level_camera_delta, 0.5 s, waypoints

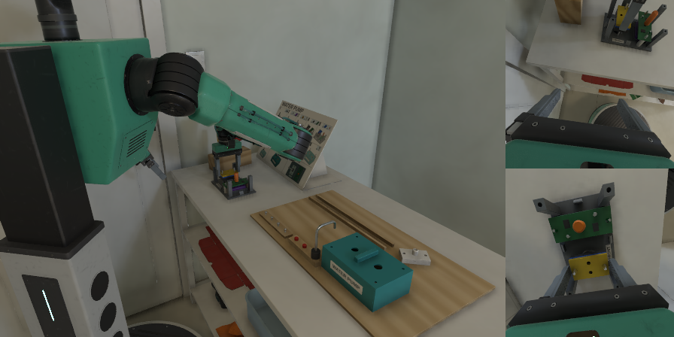R -116 549 1252, 0 100 -1, -89 -1 -45, 76. L -379 514 1191, 46 85 24, 46 0 -89, 110. Base. Camera 610, -1 40 92, 100 3 0

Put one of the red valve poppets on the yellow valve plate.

R525456453 L500500500 B500500500
